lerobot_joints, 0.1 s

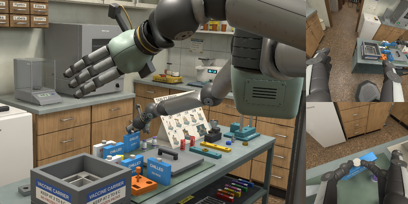R joints 27 37 -4 39 -4 -26 133, 654 -726 117, 57 -52 -64, -66 -75 2, 15, tips 0 -17 144, 23 89 140, 0 16 146, -23 89 140. L joints 91 130 -68 142 -43 28 -166, 381 378 568, 73 -44 -52, -44 -89 14, 126, tips 0 76 145, 23 -74 147, 0 -74 147, -23 -74 147. Torso joints 919. Base. Camera 87 1114 678, 24 -95 -20, -97 -25 5
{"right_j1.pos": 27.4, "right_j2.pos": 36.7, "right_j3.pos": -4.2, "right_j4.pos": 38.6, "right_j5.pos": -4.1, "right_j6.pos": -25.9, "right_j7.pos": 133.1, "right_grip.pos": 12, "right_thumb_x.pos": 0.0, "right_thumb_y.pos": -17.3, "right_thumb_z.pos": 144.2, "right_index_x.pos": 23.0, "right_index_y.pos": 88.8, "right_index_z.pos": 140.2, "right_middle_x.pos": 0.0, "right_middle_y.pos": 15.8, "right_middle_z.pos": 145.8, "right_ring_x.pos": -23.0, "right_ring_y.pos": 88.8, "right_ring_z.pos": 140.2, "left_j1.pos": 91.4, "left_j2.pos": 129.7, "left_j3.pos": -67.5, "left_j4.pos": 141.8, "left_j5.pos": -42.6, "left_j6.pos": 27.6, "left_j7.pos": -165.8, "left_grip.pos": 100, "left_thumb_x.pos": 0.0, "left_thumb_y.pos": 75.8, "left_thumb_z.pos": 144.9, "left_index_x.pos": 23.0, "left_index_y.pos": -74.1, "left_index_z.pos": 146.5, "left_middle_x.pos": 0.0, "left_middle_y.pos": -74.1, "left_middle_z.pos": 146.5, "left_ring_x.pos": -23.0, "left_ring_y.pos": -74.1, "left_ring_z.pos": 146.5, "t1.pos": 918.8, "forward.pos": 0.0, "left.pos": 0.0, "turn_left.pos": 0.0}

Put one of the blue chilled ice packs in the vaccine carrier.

{"right_j1.pos": 22.6, "right_j2.pos": 39.8, "right_j3.pos": -3.3, "right_j4.pos": 49.9, "right_j5.pos": -7.5, "right_j6.pos": -32.5, "right_j7.pos": 137.5, "right_grip.pos": 0, "right_thumb_x.pos": 0.0, "right_thumb_y.pos": 0.6, "right_thumb_z.pos": 136.2, "right_index_x.pos": 23.0, "right_index_y.pos": 89.1, "right_index_z.pos": 140.2, "right_middle_x.pos": 0.0, "right_middle_y.pos": -11.2, "right_middle_z.pos": 132.3, "right_ring_x.pos": -23.0, "right_ring_y.pos": 89.1, "right_ring_z.pos": 140.2, "left_j1.pos": 91.4, "left_j2.pos": 129.9, "left_j3.pos": -67.6, "left_j4.pos": 141.8, "left_j5.pos": -42.6, "left_j6.pos": 27.7, "left_j7.pos": -165.9, "left_grip.pos": 100, "left_thumb_x.pos": 0.0, "left_thumb_y.pos": 75.8, "left_thumb_z.pos": 144.9, "left_index_x.pos": 23.0, "left_index_y.pos": -74.1, "left_index_z.pos": 146.5, "left_middle_x.pos": 0.0, "left_middle_y.pos": -74.1, "left_middle_z.pos": 146.5, "left_ring_x.pos": -23.0, "left_ring_y.pos": -74.1, "left_ring_z.pos": 146.5, "t1.pos": 918.9, "forward.pos": 0.0, "left.pos": -0.2, "turn_left.pos": 0.0}
